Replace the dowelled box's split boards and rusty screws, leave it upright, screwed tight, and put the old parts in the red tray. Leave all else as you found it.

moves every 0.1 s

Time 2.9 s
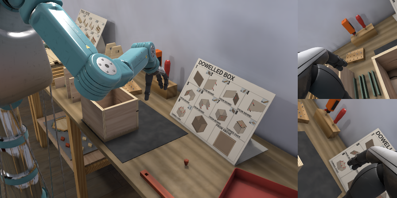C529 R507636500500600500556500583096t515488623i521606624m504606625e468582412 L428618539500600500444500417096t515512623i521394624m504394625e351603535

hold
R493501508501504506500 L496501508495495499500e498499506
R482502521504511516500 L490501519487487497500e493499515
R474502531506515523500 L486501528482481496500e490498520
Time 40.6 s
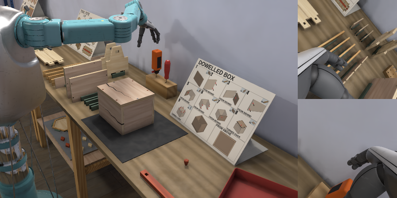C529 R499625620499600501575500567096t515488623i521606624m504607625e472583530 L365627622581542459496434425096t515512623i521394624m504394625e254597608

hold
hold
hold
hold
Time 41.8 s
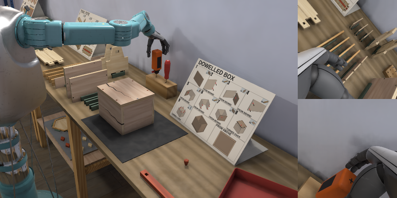C529 R511641617500600500585500552079t516500624i521594625m505595625e471589533 L366627622581542459496434425096t515512623i521394624m504394625e255597608

R500528500500500500500t500502500i500498500m500498500
R500511500m500499500
hold
hold
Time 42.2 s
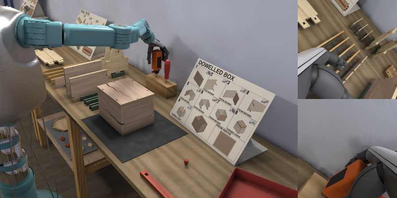C529 R511649617500600500585500552074t515503624i521592626m505593625e470592534 L366627622581542459496434425096t515512623i521394624m504394625e255597608

hold
R500502500t500506500i500495500m500495500
R500505500
R500507500t500506500m500495500
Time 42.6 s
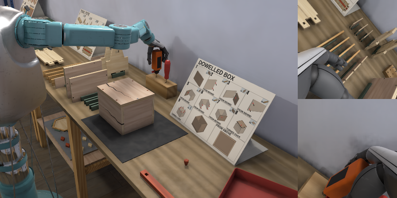C529 R511650617500600500585500552066t516507624i521588625m505588625e470592534 L366627622581542459496434425096t515512623i521394624m504394625e255597608

R500506500t500505500i500495500m500495500
R500506500t500505500i500495500m500495500
R500506500t500505500i500495500m500495500
Rt499504500i500495500m500495500
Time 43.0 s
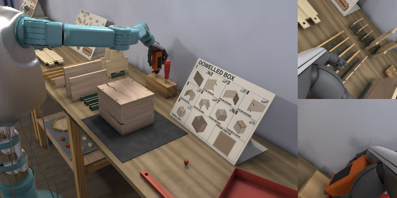C529 R511652617500600500585500552055t516513624i521582625m505583625e470593534 L366627622581542459496434425096t515512623i521394624m504394625e255597608

Rt499504500i500495500m500495500
Rt500504500i500495500m499495500
Rt500504500i500495500m499495500
Rt500498500i500495500m500495500
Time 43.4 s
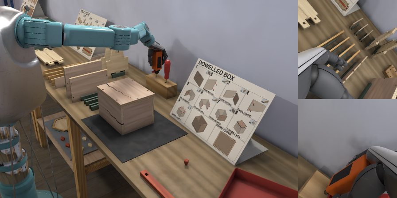C529 R511652617500600500585500552045t515517624i521576626m504577625e470593534 L366627622581542459496434425096t515512623i521394624m504394625e255597608

Ri500495500m500495500
Rt500501500i500499500m500499500
Rt501507500i500498500
Rt501509499i500497499m500499499
Rt501516497i500491498m500495498
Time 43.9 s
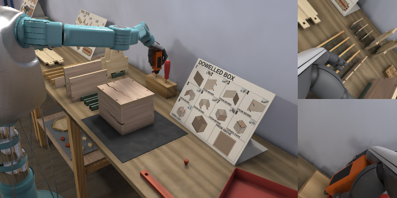C529 R511652617500600500585500552041t516519624i521575626m504577626e470593534 L366627622581542459496434425096t515512623i521394624m504394625e255597608

Rt501525494i499482496m500490497 L499500501
R500501500t502532489i499475493m501486496 L498500501500499500500
hold
R500493500t503534488i499473492m501484496 L499500501500499500500
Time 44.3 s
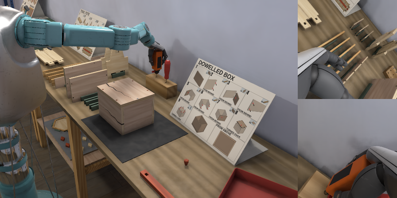C529 R511652617500600500585500552036t515523623i521573625m504575625e470593534 L365627622581542459497434425096t515512623i521394624m504394625e254597608

R500479500e502489499 L499500501500499501500
R500462500e504482499 L498500501
R499450500 L497500500500499500500
R488451502500498500500 L497501501
